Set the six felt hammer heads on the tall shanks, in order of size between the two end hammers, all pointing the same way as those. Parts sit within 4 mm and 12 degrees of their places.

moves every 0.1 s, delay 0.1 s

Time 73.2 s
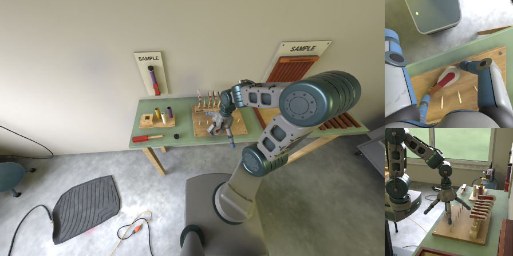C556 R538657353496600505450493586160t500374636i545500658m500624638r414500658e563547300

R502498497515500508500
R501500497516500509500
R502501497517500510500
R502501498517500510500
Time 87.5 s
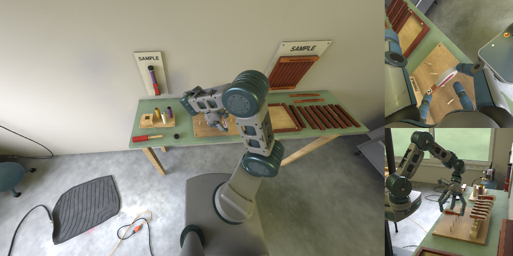C556 R544648358564577501423564494135t500374636i536500660m500528658r423500658e535559316

hold
hold
hold
R500502501
R500503501500500499500
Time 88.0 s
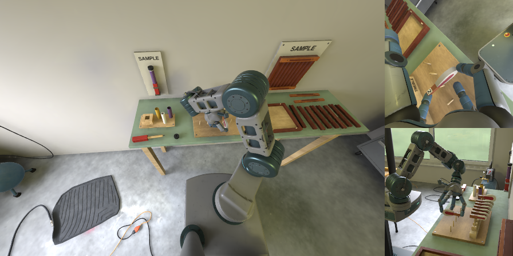C556 R545649358564577501423563494135t500374636i536500660m500528658r423500658e534559316

R500504501
R500504500
R501504500
R501504500
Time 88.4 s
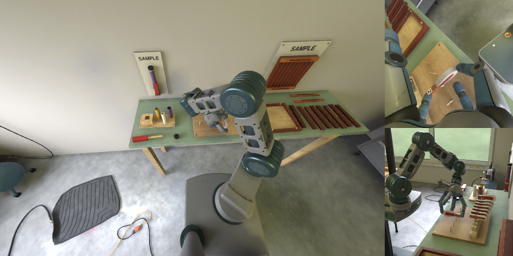C556 R545650358564577501424564494135t500374636i536500660m500528658r423500658e533560317

R500503500
hold
hold
hold
R500502500
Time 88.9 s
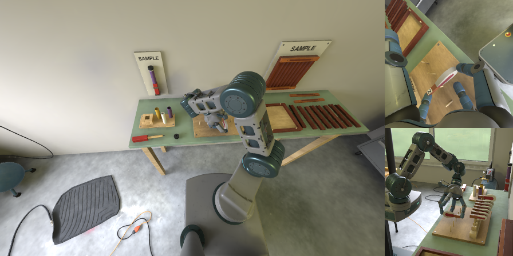C556 R545651358564577501424564494135t500374636i536500660m500528658r423500658e533560317

R500505500
hold
R500502500
hold
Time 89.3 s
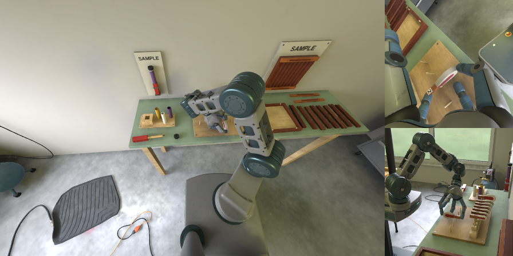C556 R545653358564577501424564494135t500374636i536500660m500528658r423500658e533561317

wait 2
Ri510500500r500500502
Rr503500503
Ri509500500r505500503
Ri504500500r502500502
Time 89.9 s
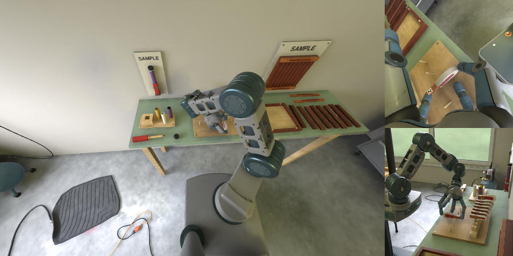C556 R545653358564577501424564494135t500374636i544500661m500528658r423500660e533561317

Ri499500500r498500501
Ri497500500r493500499
Rr488500497
Rr489500497
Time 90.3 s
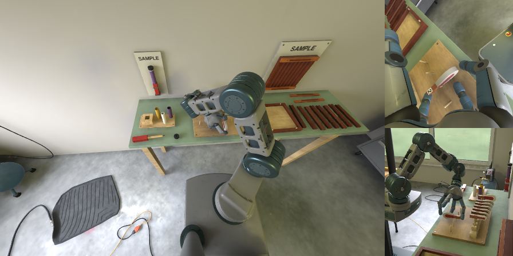C556 R545653358564577501424564494135t500374636i544500661m500528658r419500661e533561317

Ri501500498r494500498
Ri502500498
Ri502500498
hold
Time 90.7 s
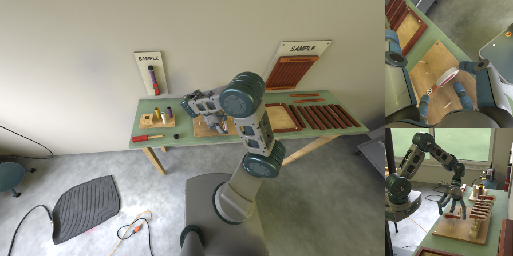C556 R545653358564577501424564494135t500374636i544500659m500528658r411500658e533561317

hold
R500495500500500505500i500500499
R501491500500500510500e526492486
R503490500500500515500
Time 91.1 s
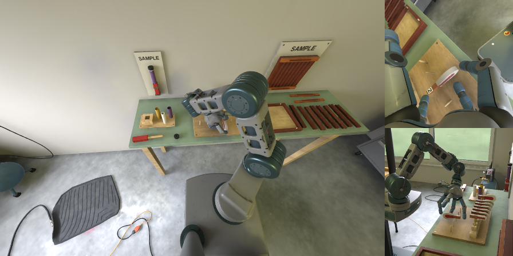C556 R545651358559581501419559494135t500374636i545500658m500528658r411500658e538559315

R502491500500500517500
R501491500500501518500
R501491500500501518500
R502491500500500518500
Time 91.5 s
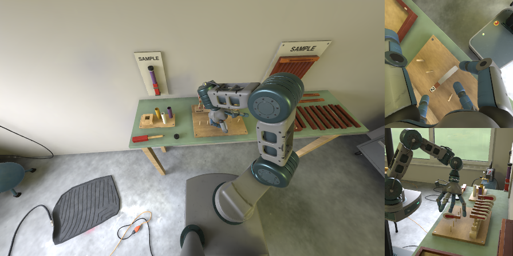C556 R545649358541591500409540494135t500374636i545500657m500528658r411500658e550556309

R502491501500500518500
R502491500500501518500
R502491500500501518500
R502491500500500517500
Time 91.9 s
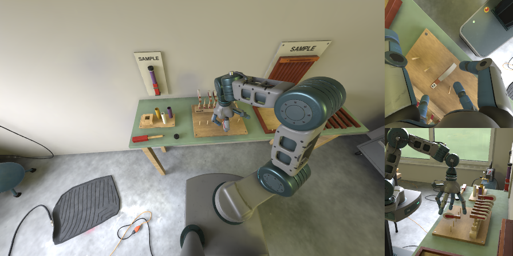C556 R544645358513599500401513495135t500374636i545500657m500528658r411500658e566552299

R502491500500500514500
R501495500500500509500
hold
hold
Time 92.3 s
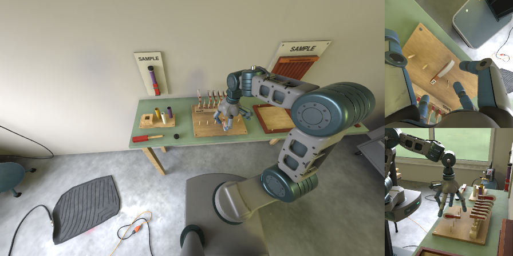C556 R544642358500600500400500495135t500374636i545500657m500528658r411500658e570551296

R501500500
hold
hold
Ri494500500m500508500
Rm500512502
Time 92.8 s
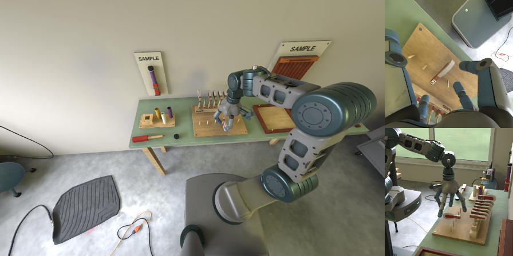C556 R545642358500600500400500495135t500374636i545500657m500528658r411500658e571551296

Rm500515503
Rm500515503
Rm500516502
Rm500516501
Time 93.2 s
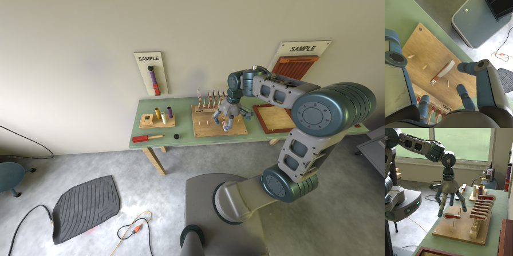C556 R545643358500600500400500495150t500374636i539500657m500543660r411500658e571551296

Rm500516500
Rm500516500
Rm500516499
Rm500516498
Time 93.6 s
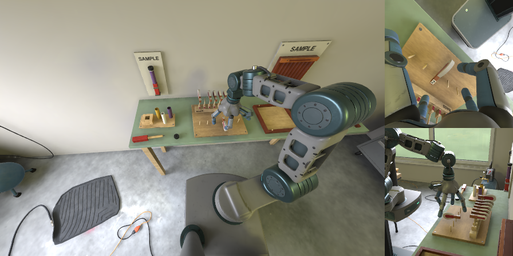C556 R545643358500600500400500495160t500374636i539500657m500565661r411500658e571551296

Rm500516497
Rm500516496
Rm500516496
R500495500m500515495
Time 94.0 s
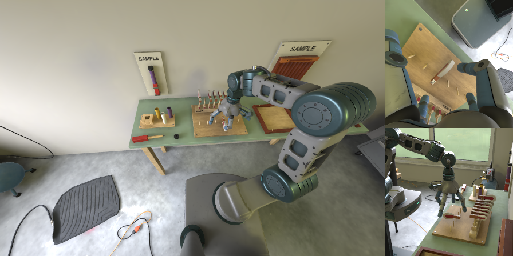C556 R545643358500600500400500495160t500374636i539500657m500584658r411500658e571551296

R500485500m500515494
R500476500500502500500m500515493
R500471500499506500500m500515493
R500472501499518500500m500514492
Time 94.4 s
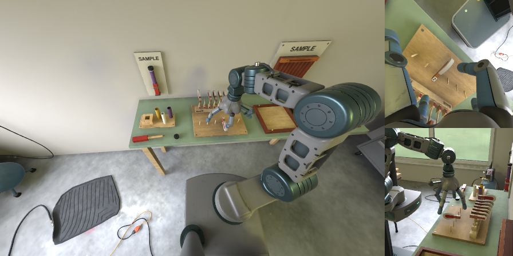C556 R545637358500600500400500496160t500374636i539500657m500600652r411500658e572550294

R500478501499536500500m500512493
R500483501499548500500m500510494
R500486503500553501500m500507495
R500488506500554501500m500507495
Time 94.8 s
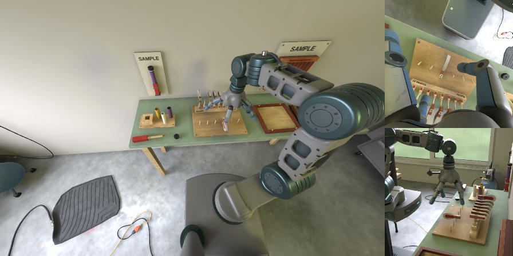C556 R545627358500600499408500540160t500374636i539500657m500615644r411500658e572549293

R502491509500554501500m500506496
R502494512500554501500m500504497e499505509
R502497514500554501500m500505496
R503500514500553501500
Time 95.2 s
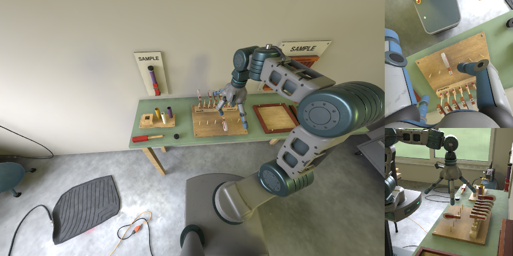C556 R545623362499600500473499596160t500374636i539500657m500623638r411500658e572550296

R502502515500553500500
R502505513500554500500
R502507511501554500500
R502511507501553500500
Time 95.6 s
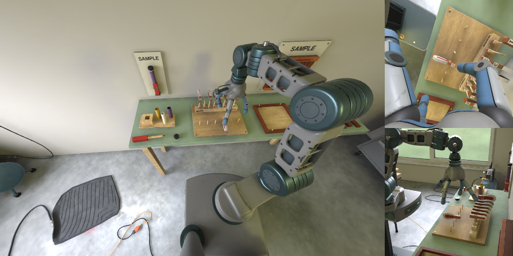C556 R546624367499600501540499592160t500374636i539500657m500627635r411500658e571551299

R500513504501553500500
R500516502501551500500
R500519500501547500500
R500527500501534500500e499506503
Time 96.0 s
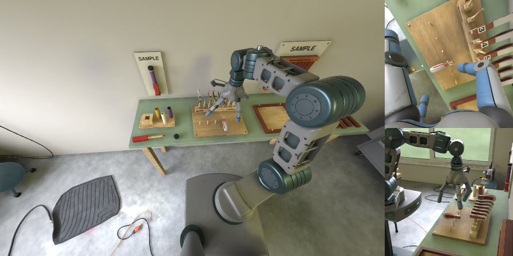C556 R546629370501600502592498538160t500374636i539500657m500627635r411500658e570551301

R500537500501516500500
R501541499
R500538500500500500500
R499530500
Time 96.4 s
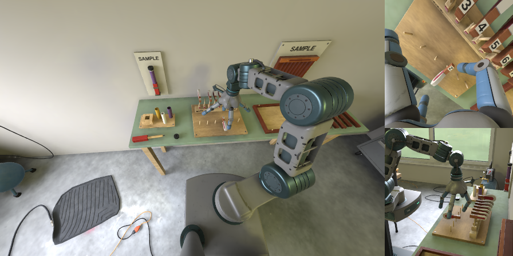C556 R547643370502600502600498508160t500374636i539500657m500627635r411500658e568554304

R500520499
R500511499
R500504500
hold
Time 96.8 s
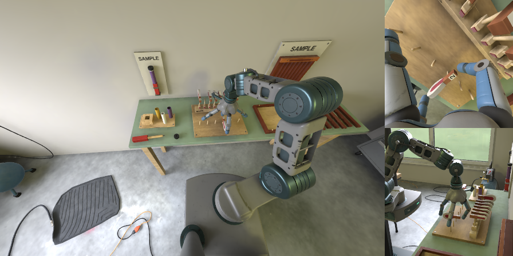C556 R546653370502600502600497508160t500374636i539500657m500627635r411500658e567556307

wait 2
Ri494500502r505500501
Rr507500502
Ri493500501r507500502
Ri490500499r507500501
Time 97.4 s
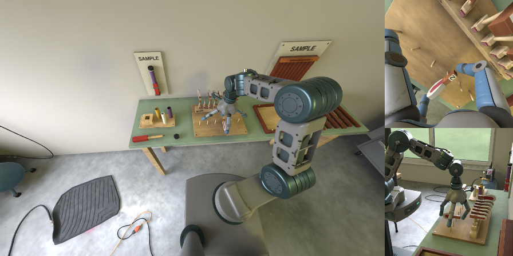C556 R546653370502600502600498508160t500374636i535500659m500627635r414500659e567556307

R500500500i491500499
Ri491500498
Ri487500496
Ri485500494
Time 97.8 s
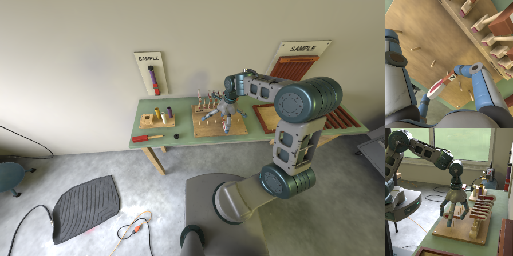C556 R546653370502600503600498508160t500374636i530500659m500627635r416500659e567556307

hold
hold
Ri486500494
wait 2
R500495498
R500488498
R500476499
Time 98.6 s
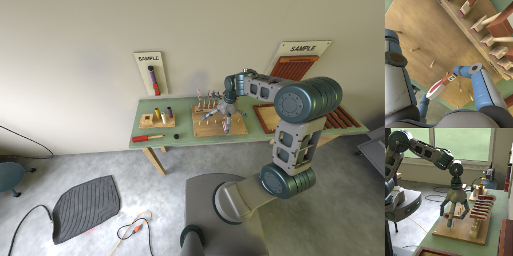C556 R546652370502600503600498508160t500374636i528500659m500627635r415500658e567555307

R500468499500498500500
R500464500500487500500
R500466500499474500500
R500471501499461500500
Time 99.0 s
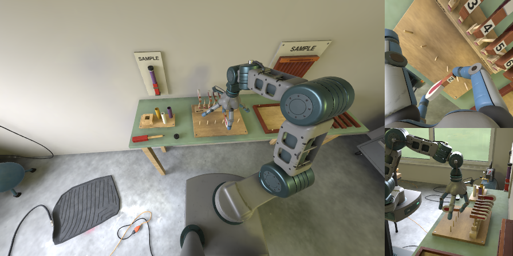C556 R546639370502600503598498520160t500374636i525500657m500627635r412500657e569552302

R500476501499452500500
R500479501499448499500
R498480502499448499500
R495481504499448499500
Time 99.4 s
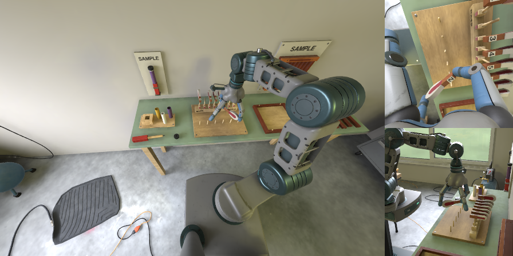C556 R546629370500600503570498572160t500374636i525500657m500627635r412500657e570551301

R492483507499448500500e498503507
R489488510500448499500e495507511
R487492512500448499500e492506515
R484496514500448499500
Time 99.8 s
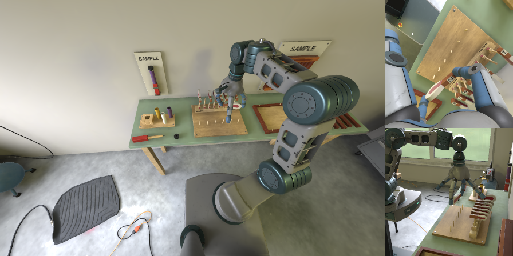C556 R543622373499600501492498600160t500374636i525500657m500627635r412500657e568553306

R484499515500448499500
R484500514500448499500
R484500514501448499500
R484500514501448499500
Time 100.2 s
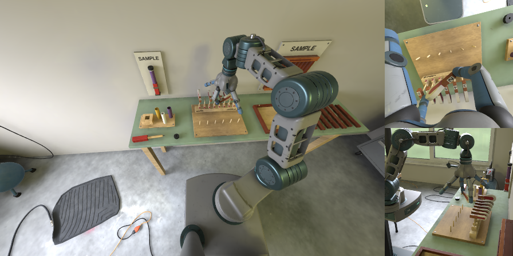C556 R536621379499600500425499566160t500374636i525500657m500627635r412500657e563554313

R484500514501449500500
R481500517501455500500
R478501520501465500500e485512524
R472504525501480499500
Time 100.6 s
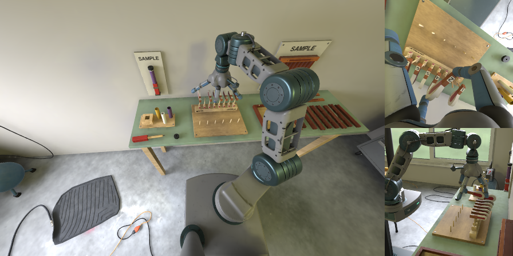C556 R528621386499600501400499503160t500374636i525500657m500627635r412500657e558558321

R470508527
R478516519
R490522508
R500518501500501501500
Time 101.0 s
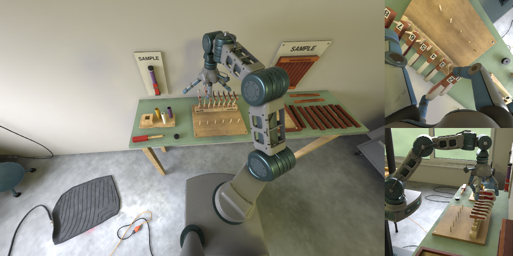C556 R519625394500600501400500491160t500374636i525500657m500627635r412500657e551562328

R500510500
R500505500
R500502499
R500501500
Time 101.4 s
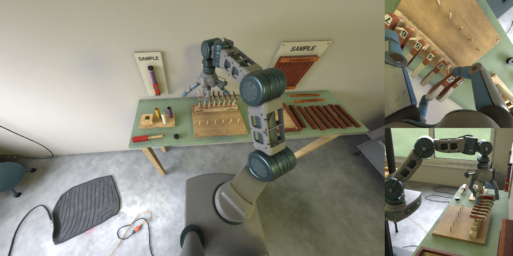C556 R518630395499600501400499492160t500374636i525500657m500627635r412500657e551563329

hold
hold
hold
R500502499502500500500
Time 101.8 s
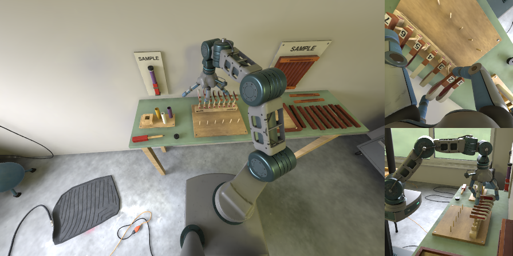C556 R518631395499600501400499492160t500374636i525500657m500627635r412500657e551563329

R500503498503499499500
R500503498
R500503499
R500504500
